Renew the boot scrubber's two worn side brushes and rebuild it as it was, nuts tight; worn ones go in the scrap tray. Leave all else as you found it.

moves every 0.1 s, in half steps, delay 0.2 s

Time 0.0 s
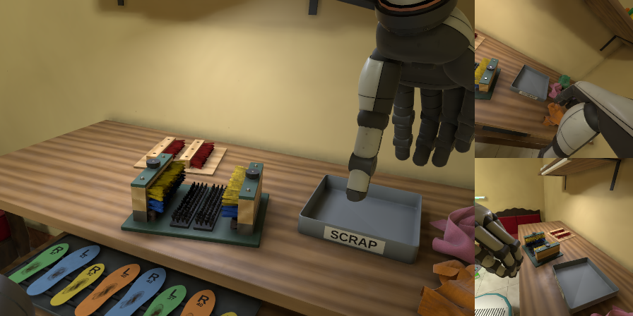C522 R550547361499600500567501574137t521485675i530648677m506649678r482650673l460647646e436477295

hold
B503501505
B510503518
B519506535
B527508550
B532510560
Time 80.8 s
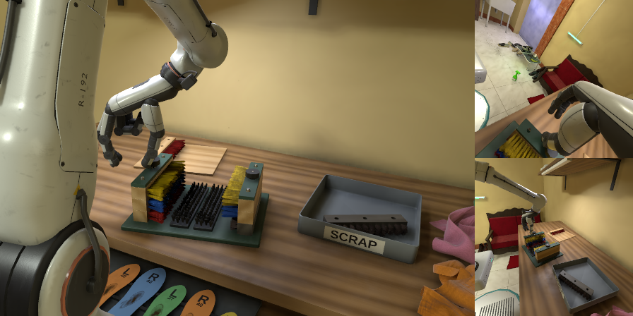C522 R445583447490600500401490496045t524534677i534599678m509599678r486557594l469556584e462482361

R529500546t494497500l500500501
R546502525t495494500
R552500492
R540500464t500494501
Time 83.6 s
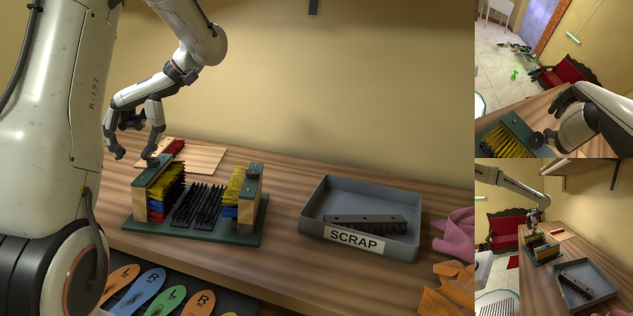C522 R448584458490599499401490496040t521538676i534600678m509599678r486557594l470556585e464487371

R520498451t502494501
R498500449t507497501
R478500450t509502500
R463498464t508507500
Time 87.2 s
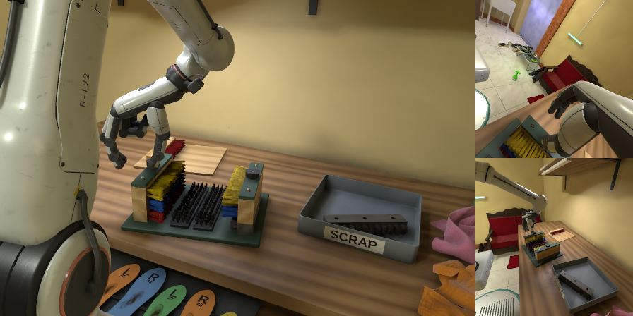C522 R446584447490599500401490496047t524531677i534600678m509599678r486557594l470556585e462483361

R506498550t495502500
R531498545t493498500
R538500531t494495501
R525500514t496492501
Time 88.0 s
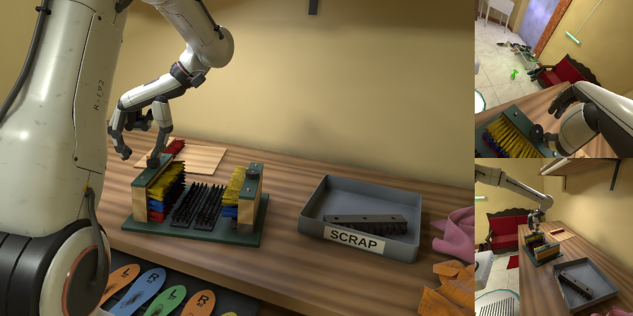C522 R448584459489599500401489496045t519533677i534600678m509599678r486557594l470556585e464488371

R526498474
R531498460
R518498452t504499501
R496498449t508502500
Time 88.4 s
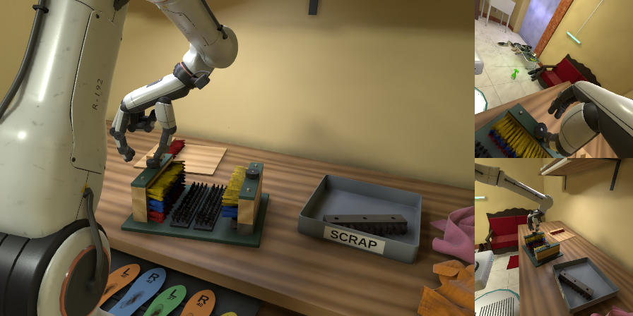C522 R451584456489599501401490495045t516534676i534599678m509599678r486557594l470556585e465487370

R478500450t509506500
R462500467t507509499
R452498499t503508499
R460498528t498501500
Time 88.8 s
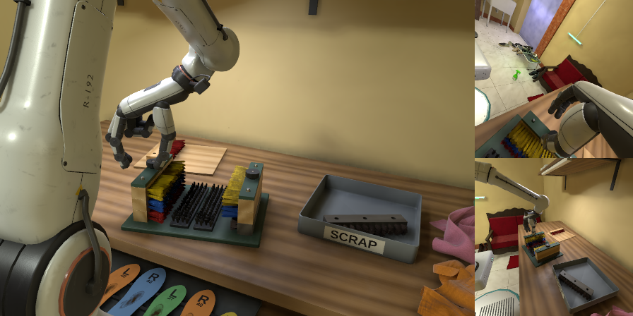C522 R449584446490599501401490496045t524533677i534600678m509599678r486557594l470556585e463482361

R479500543
R505500548t496498500
R531500545t496496500
R546500525t495493501
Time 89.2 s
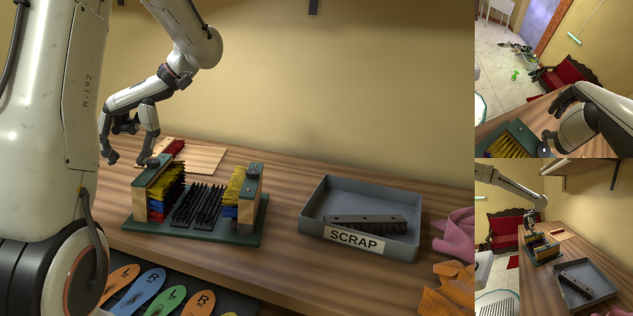C522 R443584454490599499401490496039t525539676i534600678m509599678r486557594l470556585e462485367

R549500491t497491501
R539500469t500491501
R523500469t503493501
R515502479499500496500t506497501
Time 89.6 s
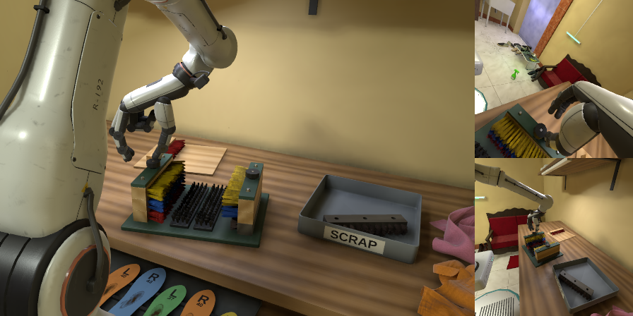C522 R451584456489599500401489495043t515535676i534599678m509599678r486557594l470556585e465487370

R521504486499500490500t507501501
R523506492501500487500t504503500
R513502494500500492500t501504500
R503498497
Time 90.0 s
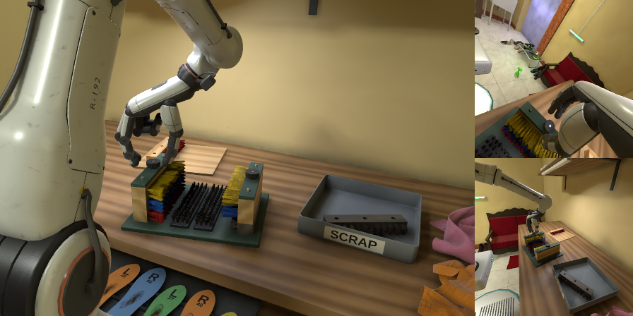C522 R456585452494600500400494495049t521529677i534599678m509599678r486557594l470556585e465485367

hold
R501498498
Rt499506500i500494500m500495500
R499500498
Rt500506499i500493499m500495500
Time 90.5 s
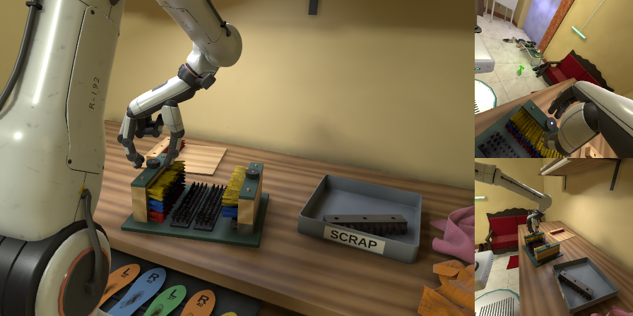C522 R457586452496600500400496495045t522533677i534599678m509599678r486557594l470556585e465485366

Rt500506500i500493500m500495500
Rt500505500m500495500
Rt500504500i500495500m500495500
Rt500499500i500494500m500495500
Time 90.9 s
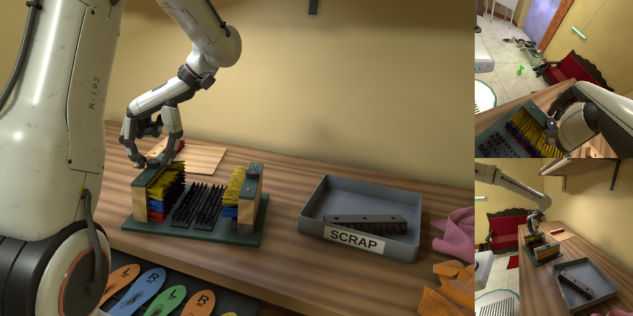C522 R456586452496600500400496495029t521541677i534590678m509592678r486557594l470556585e465485367

Ri500498500m500495500
R501498498500508500500t501509498i499496499m500497499r500500499l501500499
R501498498500520500500t503531490i498487495m499489494r500500496l501500497
R501498498500534500500t505548479i496477490m499480489l501500496
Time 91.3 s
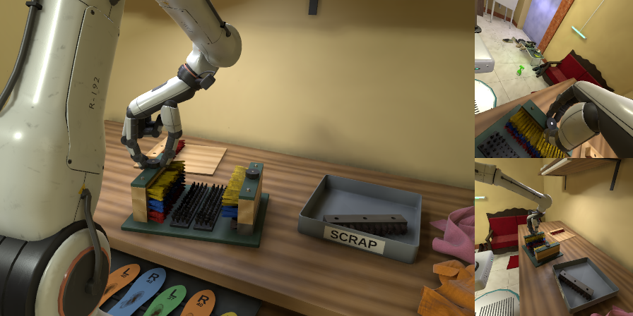C522 R456586452496600500400496496025t521541677i534587679m509587678r486557594l470556585e465485366

R501496496502546499500t507553475i495474489m499477488r500500496l501500496
R499496496502554499500i495474489m499476488r500500496l501501496
R499496496502556501500i495473489r500500496
R499496496502556501500r500501496l500501497
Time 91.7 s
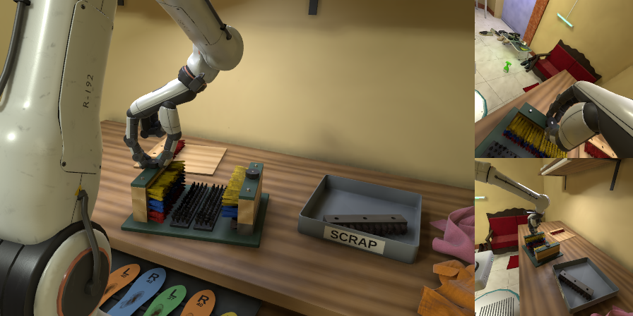C522 R457586452497600500403497525020t521546676i534586678m509587677r486557589l470556580e463481357

R499496496502556499500r499501496l500501497
R499496496502558499500
R499496496504556499500r499501496l500501497
R499496496504556499500
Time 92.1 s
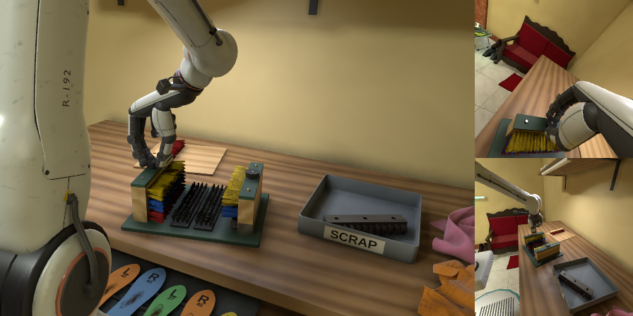C522 R457586452497600501422497563019t520546676i535585678m510587677r486558584l470558576e459478344

R499496496502556499500t509551475r500501497l500501497
R499496498502554499500
R499496498502548499500t513551475m497474487r500502498
R501496498501542498500
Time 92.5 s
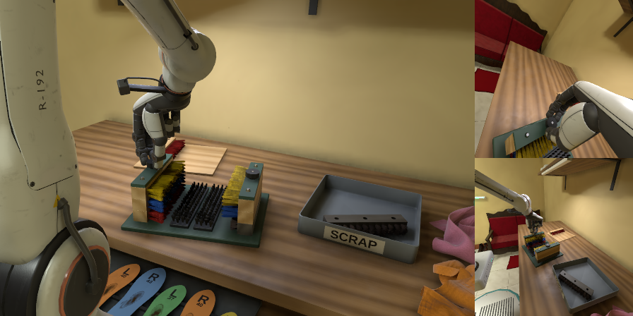C522 R456586452498600502455497589019t515546676i535585678m510588678r486559581l469559573e455476332

R504496499501532498500t521551476i495476490r499502499
R504494499502520499500
R506494498500514500500t525550476i494476489m500473486
R501498498500498500500
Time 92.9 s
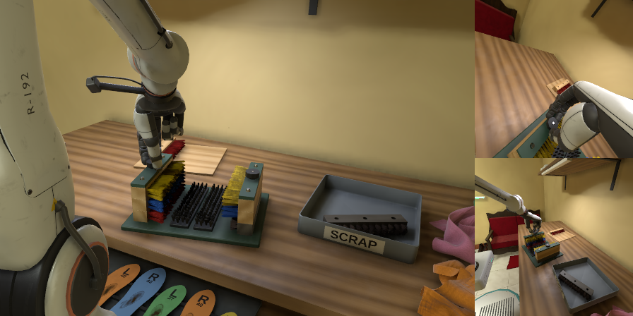C522 R456587452500600503481497598017t509548674i536583677m508588678r486560579l469559572e454476327

Rt527550476i492475489
hold
Rt526550475
hold
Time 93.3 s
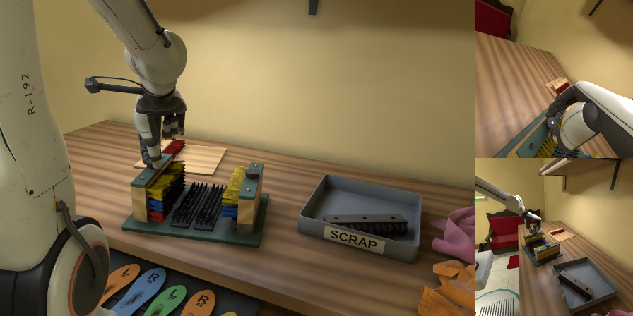C522 R457586452500600504480497598018t512547675i533585678m512587677r485561579l469559572e454476327

Rt521539484i497478491m496479490
Rt508514497i499492498m498493498
R496498495t500499500i500501500m500501500
Rm501501500
R499498496t501499500i500502500m501502500
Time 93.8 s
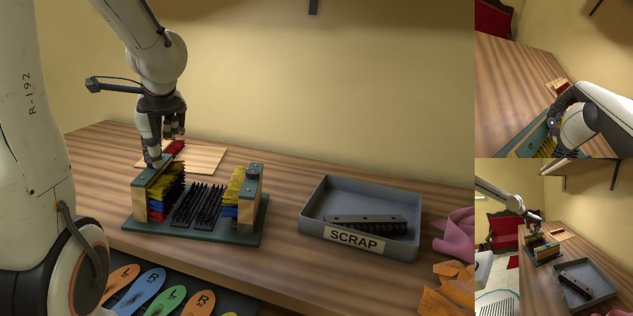C522 R456586452500600504480497598020t511547675i533586678m511588678r485561579l469559572e454476327

Rt501498500i500502500m501501500
R499496496t503494500i500505500m500505499r500499502l500499502
R499478496t507488501i500510500m499511499r501496504
R501458498500504500500t508489501m497513499r500498508l501497507
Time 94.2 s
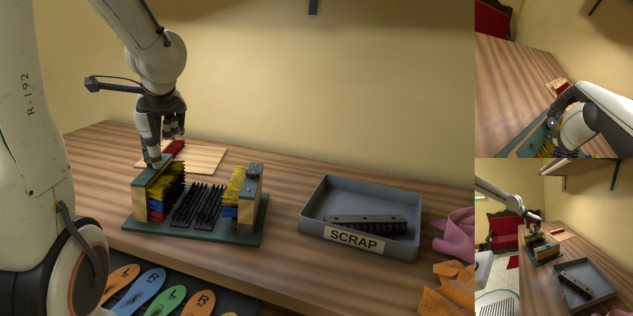C522 R456586452500600504481497598027t512543675i533590678m512592678r485560580l469559573e454476327

R514448496500518500500t506494501i501506500m498506500r500499506l501499505
R524450496500532500500t504499500m498499500r500500504l502497505
R529466494500538500500t502501500r500500503l501498504
R529488494498540501500r500500503l501498504
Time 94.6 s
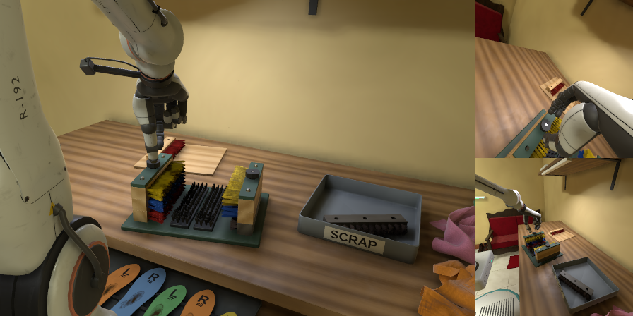C522 R459576451500600504494496600047t520533676i533599678m510602677r486558587l469556579e453477320

R529500494498540501500r500500503
R530502496499540498500r500500503l500501502
R531502493499544498500r500500503
R533502493499546498500l500501502
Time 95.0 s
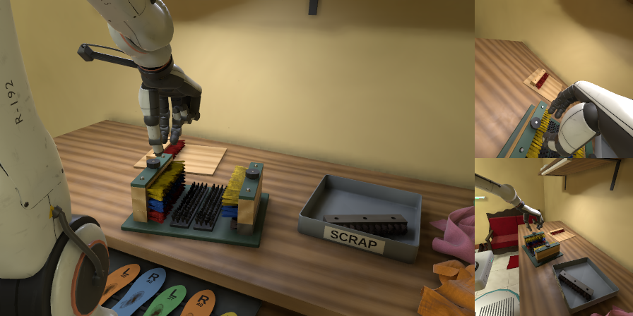C522 R465575450500600503525497597045t521534676i534599678m509600677r486557591l470554583e453477318

R536502494499548498500
R542502495499558498500
R548502493499566498500
R552500492499570498500
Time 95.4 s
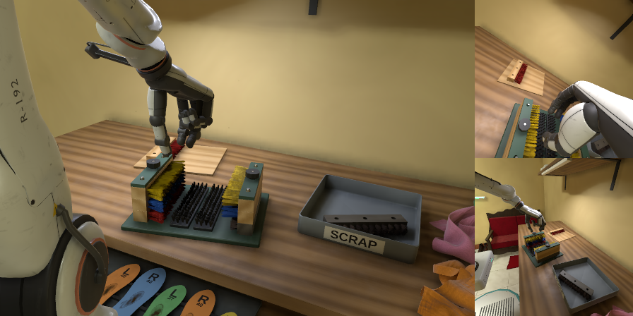C522 R472575449501600503555497584045t521534676i534599678m509600677r486558593l469555585e453477318

R552502492498570499500
R552504492498572499500
R552504492498572499500
R552504492498572499500
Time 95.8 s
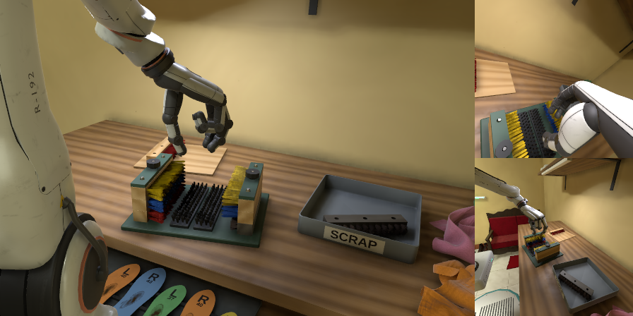C522 R484575447502600503592497538045t521534676i534599678m509600677r486558593l469555585e454476331

R554504492496572499500
R551504490496570499500
R551504490498572499500
R551504490498570499500
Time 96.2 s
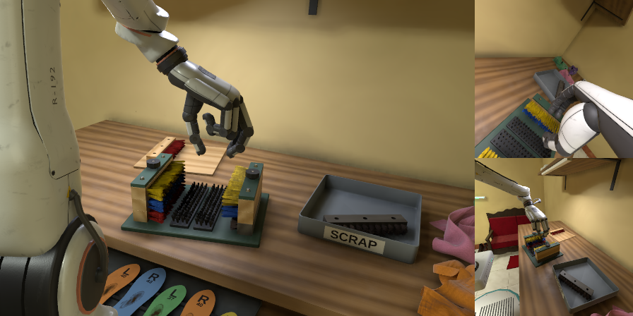C522 R496575446503600501599497484045t521534676i534599678m509600677r486558593l469555585e455478347

R552506492496570501500
R552504492498568501500
R547504491498562501500
R535504490498548501500
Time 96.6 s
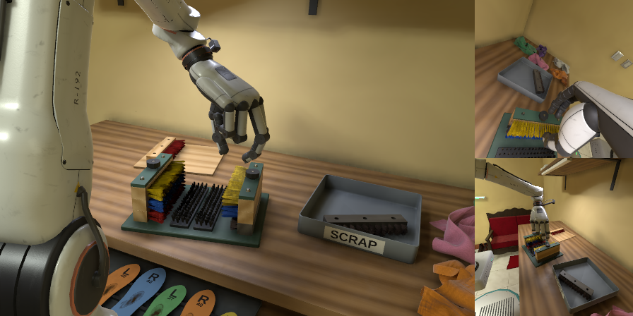C522 R507575444504600499577497436045t521534676i534599678m509600677r486558593l469555585e459483364

R523504494498532501500
R512500497498516501500
R503500497
hold
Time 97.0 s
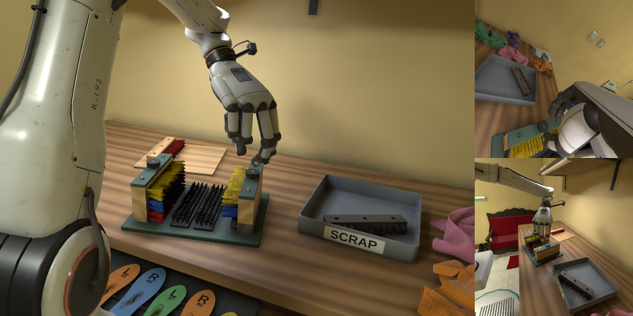C522 R512576443503600497557496418045t521534676i534599678m509600677r486558593l469555585e464488371

hold
R501510498
R503524497
R501532498
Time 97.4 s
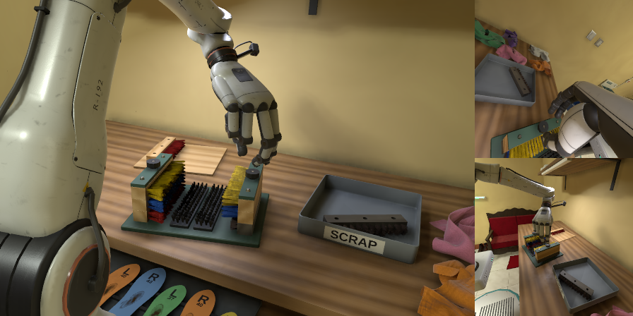C522 R512577443503600497557496418045t521534676i534599678m509600677r486558593l469555585e464488372

R501530498
R499526498
R501518498
R499510498
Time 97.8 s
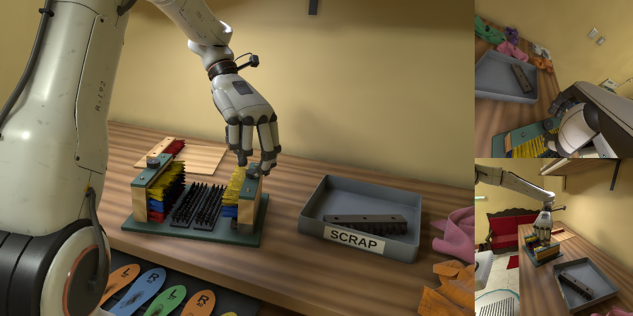C522 R513583443503600497557496418045t521534676i534599678m509600677r486558593l469555585e464489373

hold
hold
hold
R501498498t500502500i500496499m500498500
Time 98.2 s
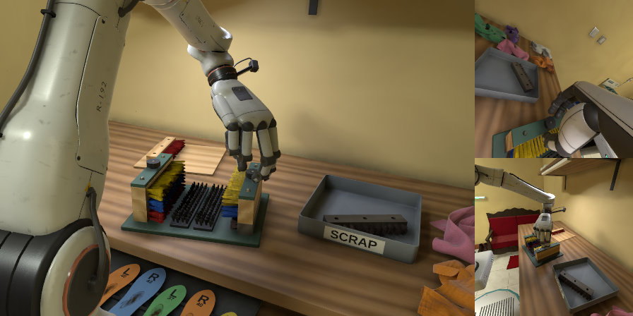C522 R512585443503600497558496418045t521534676i534599678m509600677r486558593l469555585e464489374

Rt500504500i500493499m500496500
Ri500494500
Rt500504500i500496500m500496500
Rt500503500i500496500m500496500
Rt500503500i500495500
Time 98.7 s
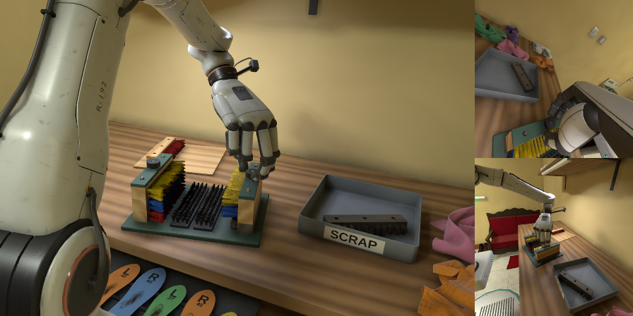C522 R513585443503600497558496418035t521538676i534593678m509596677r486558593l469555585e464489374

Rt500503500m500496500
Rt500504500i500499500m500496500
Ri500501500m500496501
Rt500504501m500496501
